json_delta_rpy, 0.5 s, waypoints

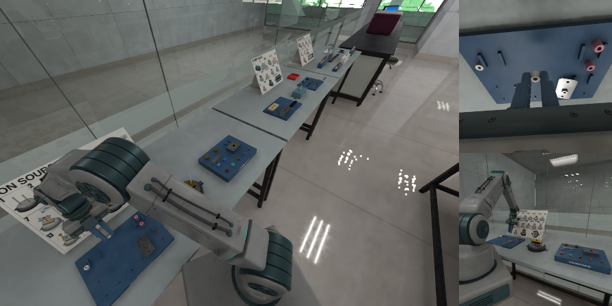R 357 446 75, -32 -18 -93, 50 -87 0, 13. Base. Camera -1 120 698, 65 -26 -71, -37 -93 0

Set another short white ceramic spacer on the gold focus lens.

{"arm": {"position": {"x": 58.1, "y": -168.3, "z": 71.4}, "rotation": {"roll": -0.2, "pitch": 0.1, "yaw": 0.0}, "grip": 0.08}, "base": {"forward": 0.1, "left": 0.0, "turn_left": 0.0}}
